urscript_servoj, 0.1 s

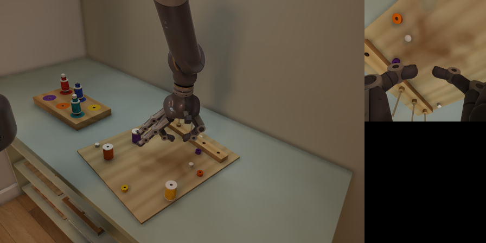R joints 35 53 17 100 -35 36 -139, 569 -205 90, 0 1 -100, -61 79 1, 25, tips 0 -26 158, 30 125 157, 0 23 160, -30 125 157. Torso joints 896. Base. Camera -55 -521 606, 76 37 -53, 49 -87 8
servoj([0.6115, 0.9226, 0.2899, 1.7435, -0.6099, 0.6347, -2.4327])
rq_move(213)
set_thumb([0.000, -0.026, 0.158])
set_index([0.030, 0.125, 0.157])
set_middle([0.000, 0.023, 0.160])
set_ring([-0.030, 0.125, 0.157])
set_torso([0.896])
set_base([0.000, 0.000, 0.0000])

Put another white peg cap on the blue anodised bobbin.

servoj([0.6752, 0.9798, 0.2850, 1.6831, -0.6286, 0.6381, -2.4921])
set_thumb([0.000, -0.025, 0.157])
set_index([0.030, 0.124, 0.157])
set_middle([0.000, 0.022, 0.160])
set_torso([0.897])
set_base([0.000, 0.000, -0.0002])
